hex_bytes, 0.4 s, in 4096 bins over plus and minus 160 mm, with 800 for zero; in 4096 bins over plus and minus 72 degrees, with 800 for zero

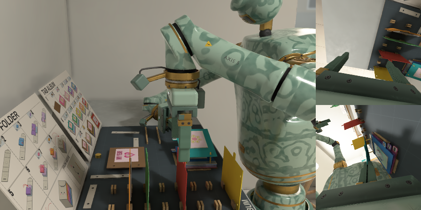R 79 394 1087, 50 23 -84, -2 97 25, 1. L 46 245 599, 0 100 1, -6 -1 100, 110. Base. Camera 1266, 0 26 96, 100 0 0

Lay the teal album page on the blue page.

803853819800800800FFF800800800800800800000800800800
